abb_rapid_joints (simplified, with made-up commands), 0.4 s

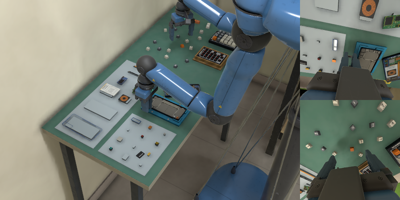R joints 2 26 78 0 -104 28, 589 -235 967, 0 0 -100, -50 -87 0, 94. L joints 4 2 107 0 -110 0, 441 241 945, 0 0 -100, 7 -100 0, 14. Torso joints 794. Base. Camera -252 1144 2128, 42 -57 -71, -80 -60 0
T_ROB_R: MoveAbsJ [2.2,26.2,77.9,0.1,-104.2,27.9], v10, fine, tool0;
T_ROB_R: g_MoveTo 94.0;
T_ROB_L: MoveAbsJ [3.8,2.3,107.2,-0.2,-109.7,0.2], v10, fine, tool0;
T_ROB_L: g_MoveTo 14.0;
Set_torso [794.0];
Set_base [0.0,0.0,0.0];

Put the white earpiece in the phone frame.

T_ROB_R: MoveAbsJ [2.2,26.1,78.0,0.1,-104.3,27.9], v10, fine, tool0;
T_ROB_L: MoveAbsJ [-5.6,5.9,101.1,0.2,-107.1,9.8], v200, fine, tool0;
T_ROB_L: g_MoveTo 9.6;
Set_base [-0.1,-0.1,0.0];
